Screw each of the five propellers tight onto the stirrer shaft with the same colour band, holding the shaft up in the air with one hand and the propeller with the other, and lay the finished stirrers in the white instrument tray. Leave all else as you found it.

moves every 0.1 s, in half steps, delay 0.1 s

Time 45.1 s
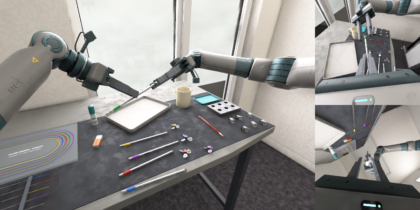C528 R495550389429520433551448431043e610541380 L480554374566562542565481426007e419545268

R498498496610470604500
R500498496610470604500
R500498496610470604500
R501496497612470603500e475530488
R501498497612470603500
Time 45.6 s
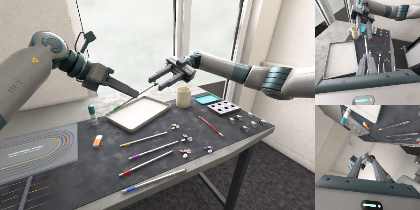C528 R495550389428519433567546442043e607549377 L480554374566562542565481426007e419545268

R501498497612470603500
R500498496591474587500
R500496496561484557500
R501498497
hold
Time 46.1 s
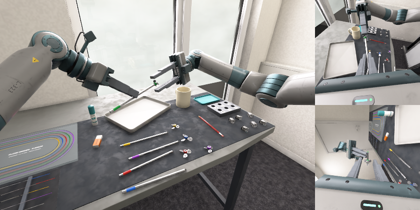C528 R495550388429519433524597502043e603555375 L480554374566562542565481426007e419545268

hold
hold
hold
R500498496500500500477
hold
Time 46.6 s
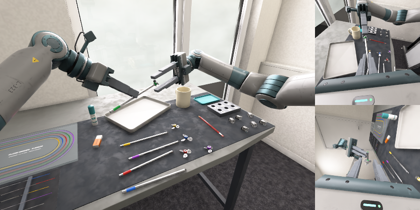C528 R495550389428519433519598507038e603555375 L480554374566562542565481426007e419545268

hold
hold
R499496498481504483500
R499496498450512455500
R499496498420520425500e509472511
R500498496401526408500
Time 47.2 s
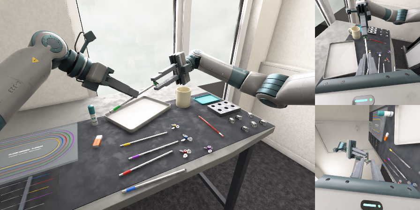C528 R495550389429519433531595493026e603555375 L479554374566562542565481427007e419545268

R501498497393528401500
R501498497391530398500
R501498497388530397500
R501498497388530397500
R500498496388530397500e513460516
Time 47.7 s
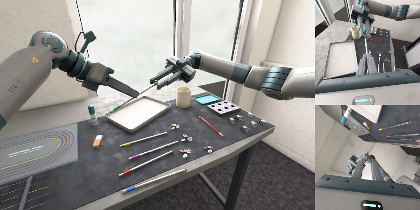C528 R495550389429519433570529434026e607549378 L480554374566562542565481426007e419545268

R500498496390530396500
R500498496390530396500
R500498496390528396500
R500498496388528397500
R500498496388528397500
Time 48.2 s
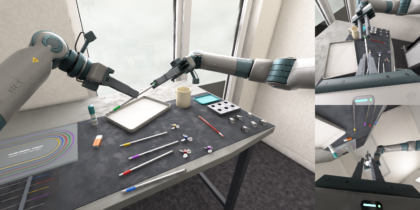C528 R495550388428519433541433438026e611541380 L480554374566562542565481426007e419545268

R500498496388530397500
R500498496390530396500
R500496496390528396500
R500496496388528397500e493452513
R498498496388530397500
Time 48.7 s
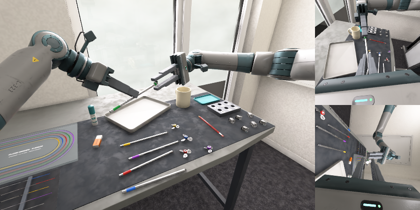C528 R495550388428519433471404504026e612534382 L480554374566562542565481426007e419545268

R499498498390530396500
R501498497390530396500
R501496497390528396500
R500498496390528396500
R500498496390528396500
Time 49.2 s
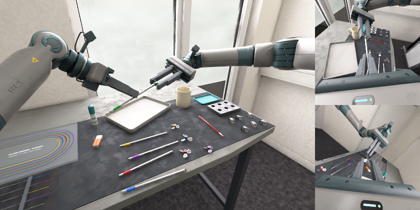C528 R495550388428519433431471566026e612525384 L480554374566562542565481426007e419545268

R500498496390528396500
R500496496390528396500
R500496496388528397500
R500496496388528397500e476456506
R500496496388528397500
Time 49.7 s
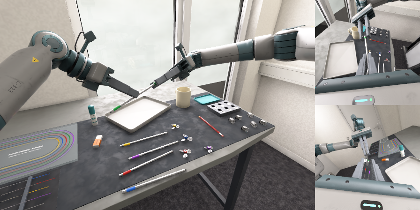C528 R495550388428519433460567562026e611517385 L480554374566562542565481427007e419545268

R500496496388528397500
R500496496407524414500
R500496496440516444500
R501496497468508472500
hold
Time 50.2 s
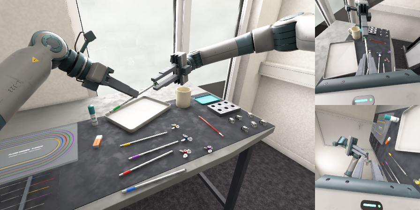C528 R495550388428520433517598511026e609509386 L480554374566562542565481426007e419545268

hold
R498498496498500501500
hold
R500496496499500503517
hold
R501498497
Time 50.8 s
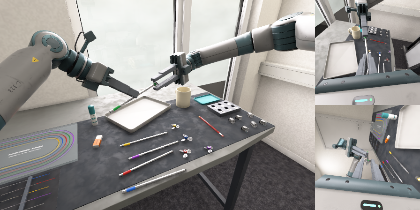C528 R495550388429519433519598507038e608508386 L480554374566562542565481426007e419545268

R501498497500500500500
R501498497519496517500
R500498496550486545500
R501500497580478575500
R501498497599472592500
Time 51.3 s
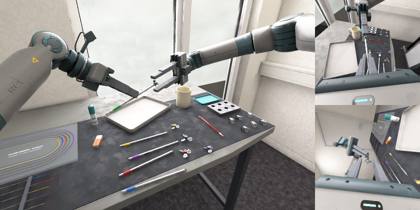C528 R495550388429519433511598516043e609510386 L480554374566562542565481426007e419545268

R501498497608472600500
R499498498610470604500e502540495
R501498497612470603500
R501498497612470603500
R501498497610470604500
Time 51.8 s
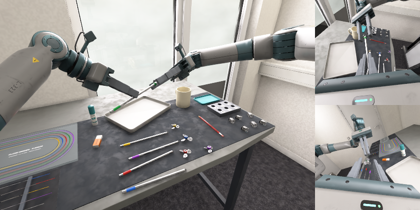C528 R495550388429519432448552568043e611517385 L480554374566562542565481426007e419545268

R501498497610470604500
R501498497610470604500
R499498498610472604500
R499498498610472604500
R499498498612470603500e493536492
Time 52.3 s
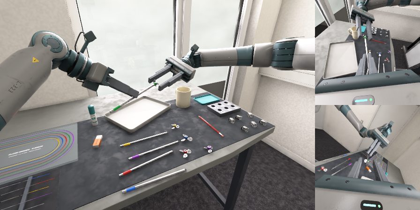C528 R495550388429520432432454557043e612526384 L480554374566562542565481426007e419545268

R501498497612470603500
R500498496612470603500
R500498496610470604500
R498496496610470604500
R498498496610470604500
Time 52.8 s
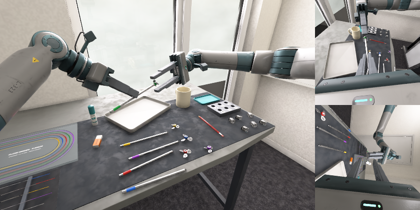C528 R495551388429520433483402488043e612534382 L480554374566562542565481426007e419545268

R500498496610470604500
R501498497612470603500e483538489
R501498497612470603500
R501496497612470603500
R500498496610470604500
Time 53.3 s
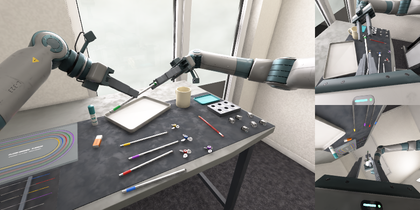C528 R495550388428520433550449430043e610542380 L480554374566562542565481426007e419545268

R499498498610470604500
R499498498610470604500
R498498496612470603500e472530490
R500498496612470603500
R500496496612470603500
